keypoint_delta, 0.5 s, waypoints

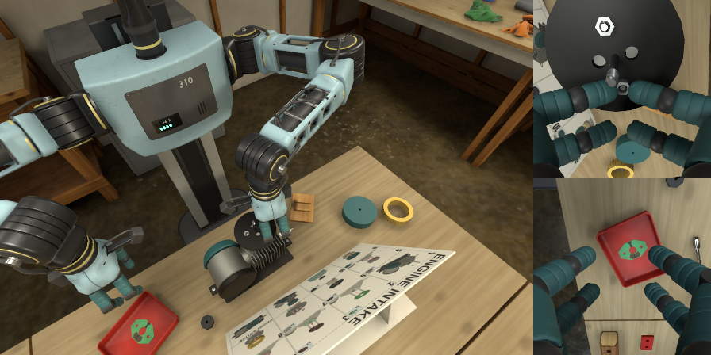R -310 507 150, 0 100 0, 54 0 -84, 41, tips 18 -29 131, 19 29 131, -19 28 131, -19 -29 131. L -30 541 284, 0 100 0, -30 0 96, 6, tips 19 12 109, 19 -11 109, -19 -12 109, -19 12 109. Base. Camera 723, -5 79 61, 100 7 0

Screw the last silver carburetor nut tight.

R500500500497500503502500496t500500500i500500500m500500500r500500500 L483500513476500475522500525t500501500i500499499m500499500r500500500 B500500500
